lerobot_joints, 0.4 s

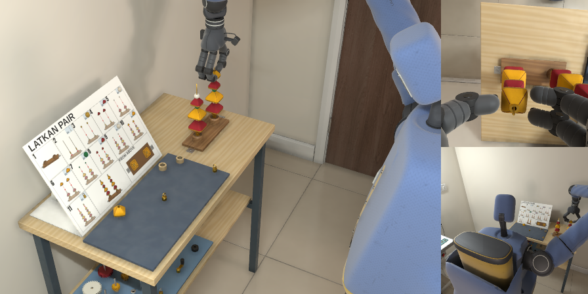R joints 138 36 -137 97 -71 35 52, 788 -335 965, 0 1 -100, 0 100 1, 35, tips 0 -30 159, 15 28 160, -15 28 160. Torso joints 464. Base. Camera -3 1176 1945, 36 -71 -60, -89 -46 1
{"j1.pos": 138.1, "j2.pos": 36.2, "j3.pos": -136.8, "j4.pos": 97.5, "j5.pos": -70.9, "j6.pos": 34.6, "j7.pos": 51.6, "grip.pos": 23, "thumb_x.pos": 0.0, "thumb_y.pos": -29.8, "thumb_z.pos": 158.9, "index_x.pos": 15.2, "index_y.pos": 28.1, "index_z.pos": 160.4, "middle_x.pos": -15.2, "middle_y.pos": 28.1, "middle_z.pos": 160.3, "t1.pos": 464.3, "forward.pos": 0.0, "left.pos": 0.0, "turn_left.pos": 0.0}

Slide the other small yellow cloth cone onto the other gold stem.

{"j1.pos": 140.2, "j2.pos": 35.2, "j3.pos": -136.6, "j4.pos": 95.7, "j5.pos": -73.1, "j6.pos": 37.3, "j7.pos": 49.6, "grip.pos": 23, "thumb_x.pos": 0.0, "thumb_y.pos": -30.0, "thumb_z.pos": 158.9, "index_x.pos": 15.2, "index_y.pos": 28.8, "index_z.pos": 160.3, "middle_x.pos": -15.2, "middle_y.pos": 28.8, "middle_z.pos": 160.2, "t1.pos": 464.8, "forward.pos": 0.0, "left.pos": 0.0, "turn_left.pos": 0.0}
